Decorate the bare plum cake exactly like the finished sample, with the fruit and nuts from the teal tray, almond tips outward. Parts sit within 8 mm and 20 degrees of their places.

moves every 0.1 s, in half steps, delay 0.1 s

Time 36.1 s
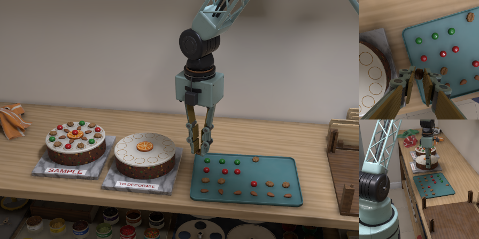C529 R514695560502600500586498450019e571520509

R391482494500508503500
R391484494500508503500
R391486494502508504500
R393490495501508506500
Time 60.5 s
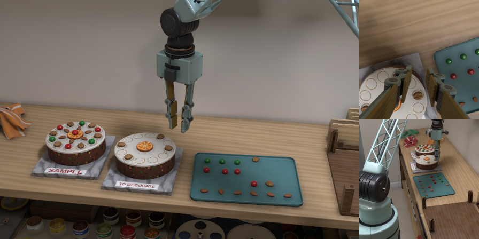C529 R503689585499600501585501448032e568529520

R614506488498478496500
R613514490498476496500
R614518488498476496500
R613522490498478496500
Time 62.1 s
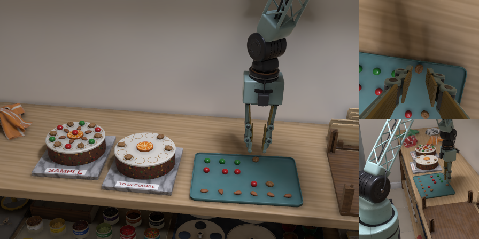C529 R564705579500600500600500491032e595519528

R499546502
R499538502
R501526498
R500518500
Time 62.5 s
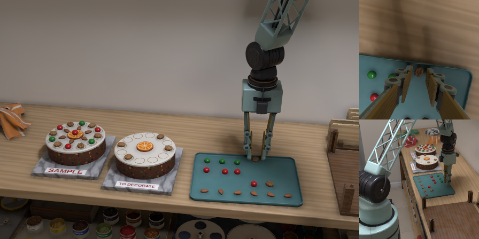C529 R563713579500600500600500491032e592524532

hold
R500502500
hold
R500500500500498500485
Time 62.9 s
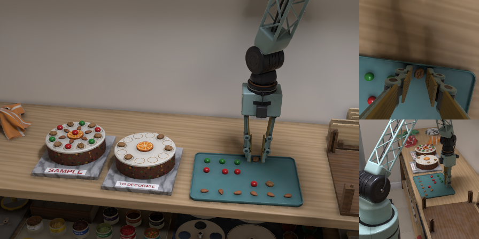C529 R564715579500600500600500491032e592525534

R500500500
hold
hold
hold
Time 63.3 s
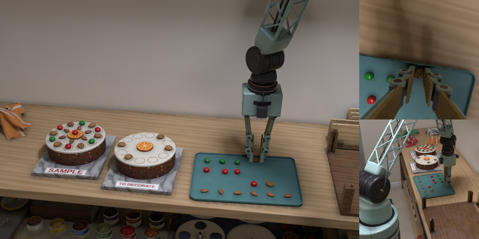C529 R564715579500600500600500491020e592525534

hold
R497482500500500500496
R490462500
R460448504500490500500
R427448509500480500500
R401456511498474499500
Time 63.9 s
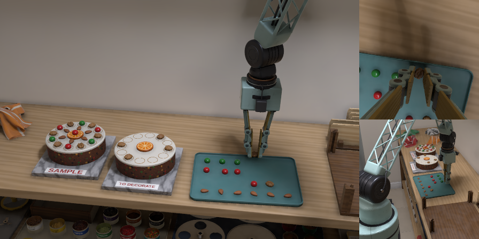C529 R560708580499600501600501494020e592521530

R390460510498472499500
R386466512499470502500
R383470513500470503500
R383474513502470504500
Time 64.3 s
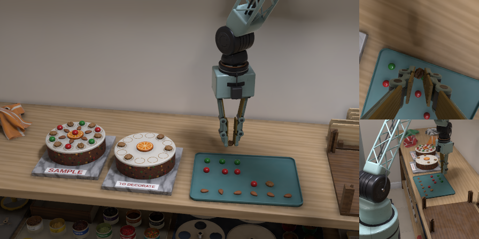C529 R539700582502600500599498513020e583522524

R381476511500470503500
R383478513500472503500
R383480513499472504500
R383482513501470506500
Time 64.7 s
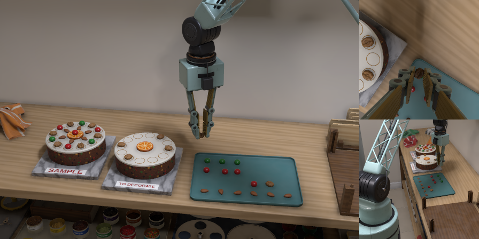C529 R515694584502600500594498534020e572528522

R383482513502470504500
R380486513502470504500
R380490513502472504500
R385496514500472503500
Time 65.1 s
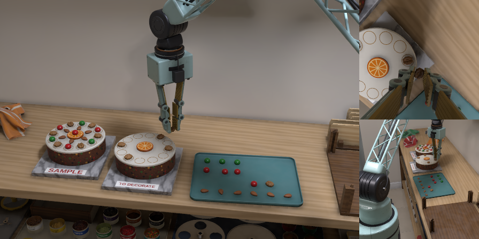C529 R491690587502600500585499553020e560537521

R393500512501474506500
R417508510501480506500
R447514506502486504500
R473512503502492504500
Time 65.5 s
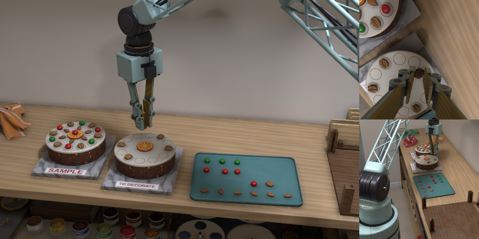C529 R470689589502600499574499567020e549550522

hold
hold
hold
R500520500
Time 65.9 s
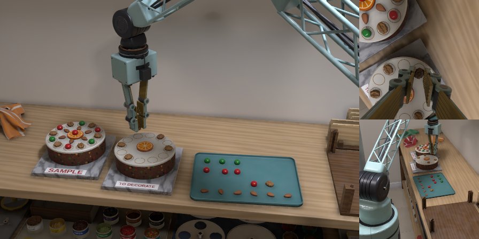C529 R467691590500600500572500570020e547552522

R500536500
R499540502
R500526500500500500510
R500510500500500503508
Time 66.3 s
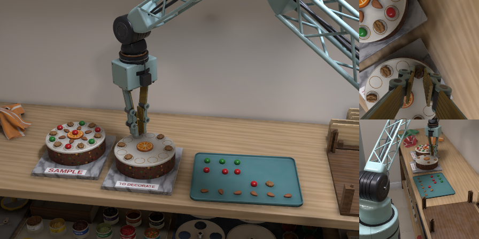C529 R467696590501600500572500570020e546555524

hold
R500498500
hold
hold
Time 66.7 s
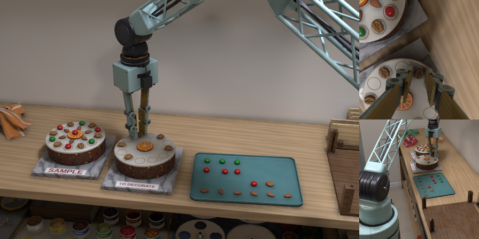C529 R467697590499600500572500570028e546555524

hold
R500484500
R504466498501500498504
R528450488
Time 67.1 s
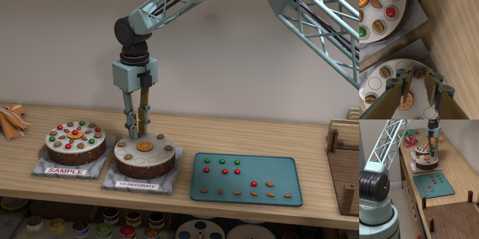C529 R466696590499600500572500570028e546555524

R556452476
R583464466
R595480460
R603496455
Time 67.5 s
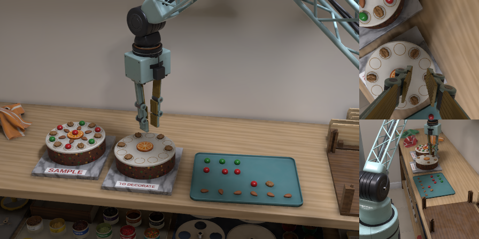C529 R479687584499600501572500570032e554542519

R606500455
R605504457
R603508458495498497500
R602510457
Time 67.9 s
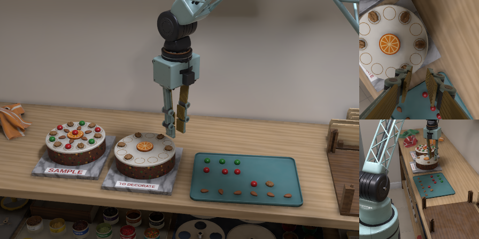C529 R500688575498600502572500570032e566527514

R603514455
R602514457498500496500
R602516457
R602518457
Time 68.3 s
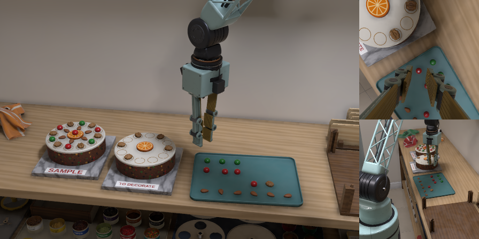C529 R521691566498600501571501570032e576517511

R602520457
R601522459498498496500
R601524459
R599526457
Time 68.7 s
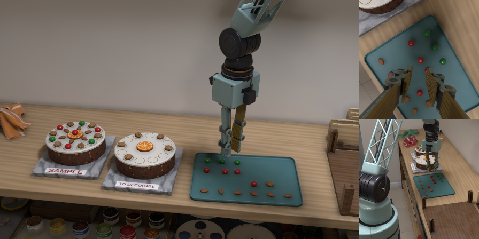C529 R542695557498600501571501571032e585511509

R599528457
R594530461
R584532464
R562530475
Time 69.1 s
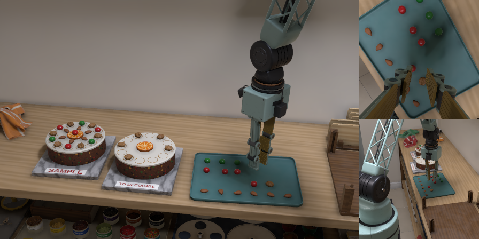C529 R562701549498600501570501571032e593508510

R539526483
R517516493
hold
hold
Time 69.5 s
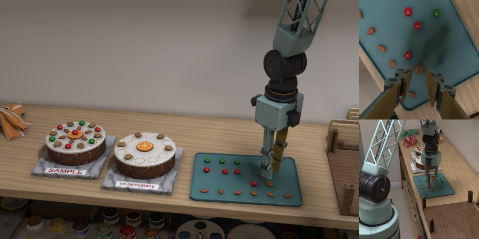C529 R570705546499600500571500571032e594509514

hold
R500518500
R500534500
R499544502
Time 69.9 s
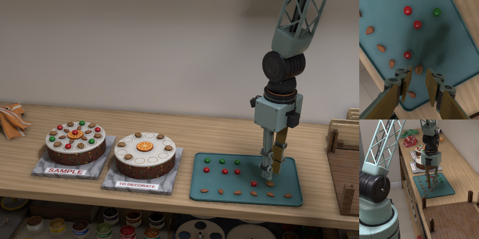C529 R570707546500600500571500571032e593510514

R499538502
R500528500
R500518500
R501508498
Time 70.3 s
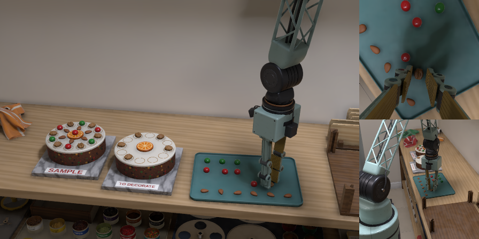C529 R569715546500600500571500571032e589516520

R500502500500498500500
hold
R500498500500500500484
R500500500
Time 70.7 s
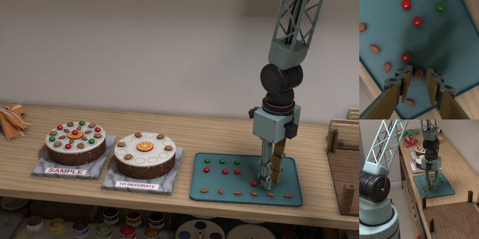C529 R570715546500600500570500571032e589517521

hold
hold
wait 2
R499484502500500500497
R492466501
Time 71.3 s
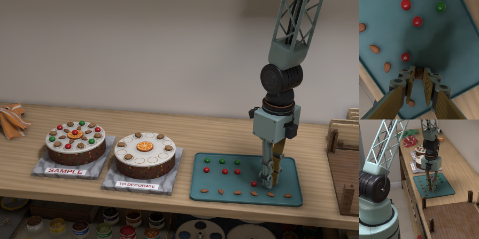C529 R570715546500600500570500571019e589517521

R467450501500504500500
R438450505500510500500
R413454509498514499500
R400460510498514499500
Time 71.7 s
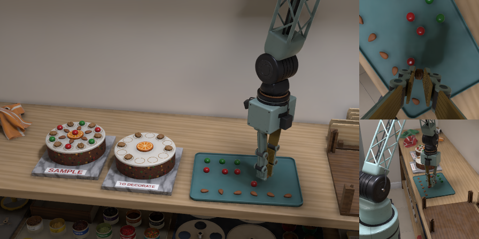C529 R563706547500600500572500569019e590511514

R393464510500514500500
R393468510500514503500
R391472511500514503500
R390476510500514503500
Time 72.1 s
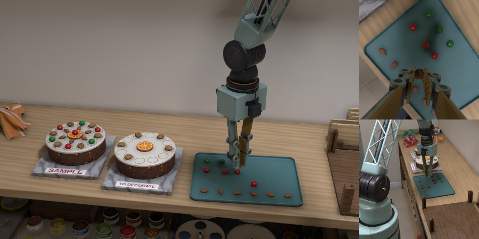C529 R542698549501600500579499561019e582511507

R390478510500514503500
R390478510499514504500
R390480510499514504500
R390482510500514503500
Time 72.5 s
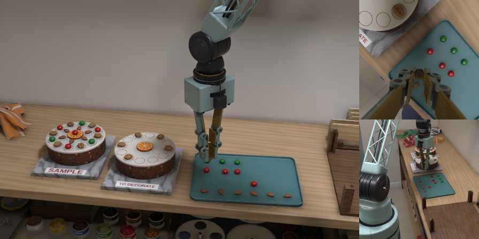C529 R519693551502600500585499553019e573515504

R389486512500514503500
R389488512499514504500
R394494511501512506500
R405500509502512504500
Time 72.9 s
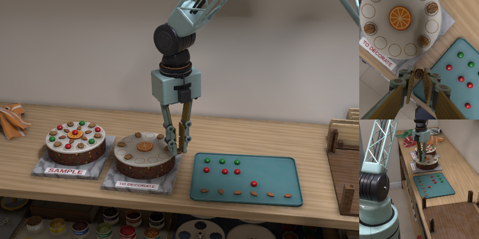C529 R497689553502600499590498543019e562522503

R428508505502508504500
R452514505502506504500
R478510504
hold
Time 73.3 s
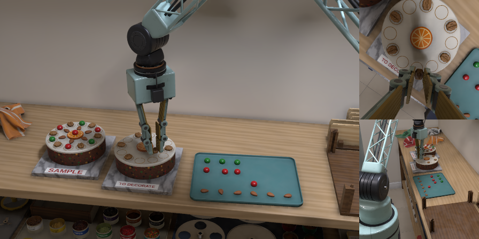C529 R481690554502600500593498537019e554530503

hold
hold
R500520500
R500536500499500502500
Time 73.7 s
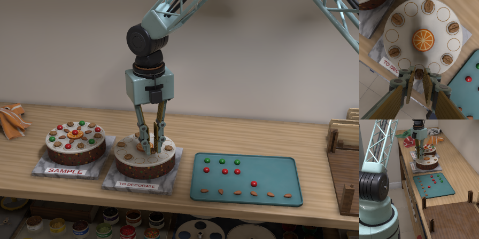C529 R480691554501600500593499537019e554530503

R500540500
R500524500500500500508
R501508498
R500504500
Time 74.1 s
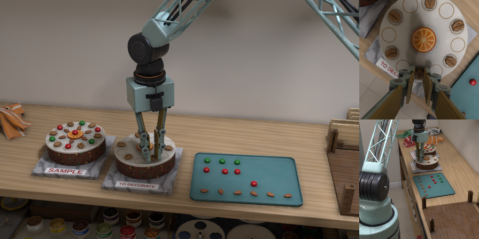C529 R480697554500600500593500537020e552533505

hold
hold
hold
R500482500
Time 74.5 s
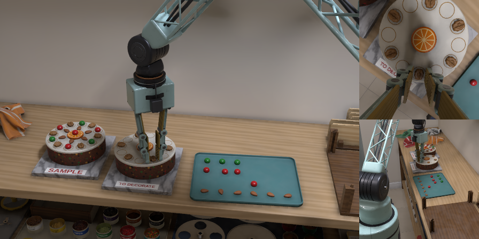C529 R480698554500600500593500537027e552533505

R506464502500500500504
R536452508
R570460515
R597482522499500502500
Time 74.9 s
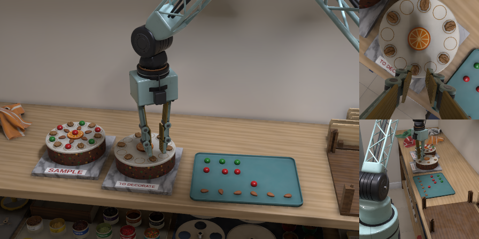C529 R485691555500600500593500537031e555529504

R609502526
R611524527
R606534527500498497500
R596548524
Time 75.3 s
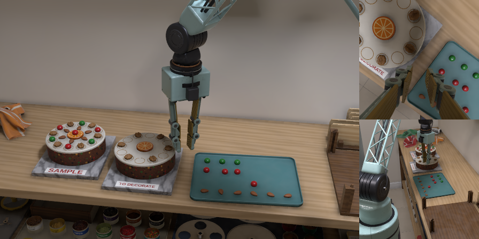C529 R507692561498600500593502537031e568521507

R584556520
R555556512
R530546506
R509526501
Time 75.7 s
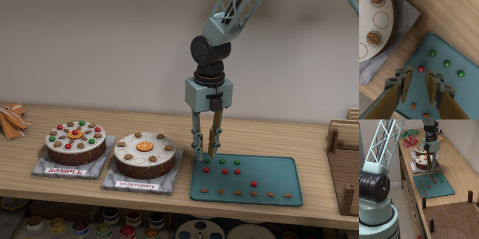C529 R522703564498600500592502538031e572522515

R502510501
hold
hold
R500518500
